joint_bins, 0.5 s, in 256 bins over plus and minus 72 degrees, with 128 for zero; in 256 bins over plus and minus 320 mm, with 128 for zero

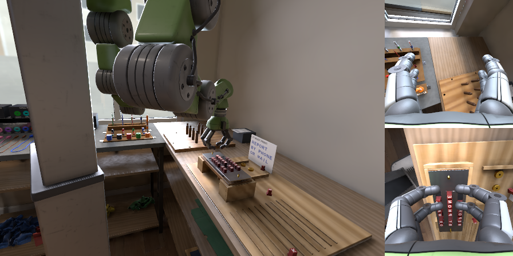R joints -28 -31 92 36 139 120 -173, 427 -15 127, 1 1 -100, 94 -35 1, 25, tips 18 -22 130, 18 19 130, -18 20 130, -18 -20 130. L joints 42 2 38 101 146 109 -106, 499 572 352, 59 52 -62, 78 -57 26, 126, tips 18 74 147, 18 -74 147, -18 -74 147, -18 74 147. Torso joints 759. Base. Camera -149 -495 425, 64 72 -27, 75 -66 5

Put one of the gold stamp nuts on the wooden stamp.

128 128 128 128 128 128 127 37 128 129 128 128 128 128 128 128 128 128 128 128 128 128 128 128 128 128 128 255 128 128 128 128 128 128 128 128 128 128 128 128 128 128 128 128
